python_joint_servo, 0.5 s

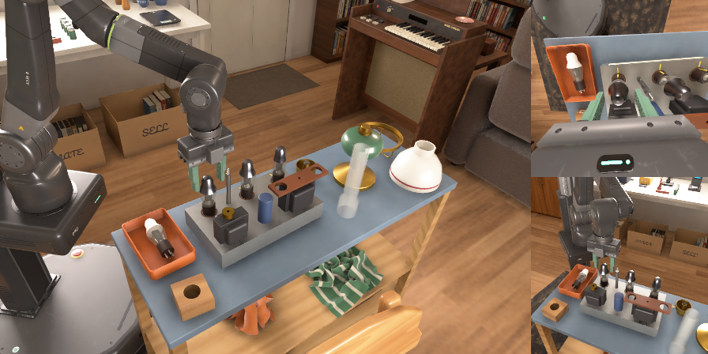R joints 0 28 82 0 69 45, 542 -60 155, 0 0 -100, 70 71 0, 55. Torso joints 364. Camera 738 -740 747, -8 77 -64, 99 14 5
arm.servo_j([-0.008, 0.495, 1.436, 0.004, 1.209, 0.789])
arm.gripper.move(0.055)
torso.move(0.364)

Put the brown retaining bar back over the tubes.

arm.servo_j([-0.038, 0.531, 1.199, 0.001, 1.415, 0.491])
arm.gripper.move(0.064)
